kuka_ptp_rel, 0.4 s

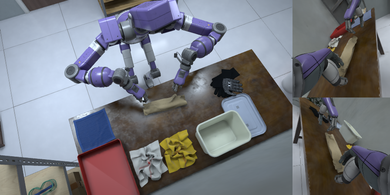R joints 97 64 -54 134 67 -66 21, 474 -136 80, 15 0 -99, 70 70 11, 43, tips 15 18 124, 23 76 125, 7 76 125, -10 40 66. L joints 109 62 -68 134 65 -63 26, 474 115 80, 15 0 -99, -70 71 -11, 42, tips 15 -18 125, 24 -76 126, 6 -76 125, -10 -40 66. Torso joints 264. Base. Camera 883 -234 1200, -33 11 -94, 33 94 0

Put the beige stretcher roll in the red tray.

R: PTP_REL {A1 0.10, A2 -0.05, A3 0.11, A4 0.04, A5 0.13, A6 -0.17, A7 0.05}
R: GRIP(44.9)
L: PTP_REL {A1 0.12, A2 -0.34, A3 0.14, A4 -0.19, A5 -0.16, A6 -0.46, A7 0.56}
L: GRIP(43.2)
L: SET_thumb({thumb_x -0.1, thumb_y -1.3, thumb_z 0.0})
L: SET_index({index_x 0.0, index_y 1.1, index_z 0.0})
L: SET_middle({middle_x 0.0, middle_y 1.1, middle_z 0.0})
